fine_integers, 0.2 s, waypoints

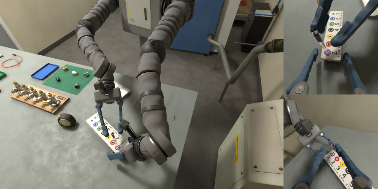R 662 336 132, 56 66 -50, 77 -64 0, 35. L 667 365 41, 10 -66 -75, -97 9 -21, 92. Camera 810 642 642, -50 -48 -72, -64 77 -7
66168,33634,13203,-21806,-10185,-12585,3486,66661,36481,4106,16937,-20165,8492,9156

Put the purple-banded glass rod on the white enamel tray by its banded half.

66846,34528,12602,-21807,-10181,-12593,3486,66741,36221,3707,16944,-20168,8496,5956
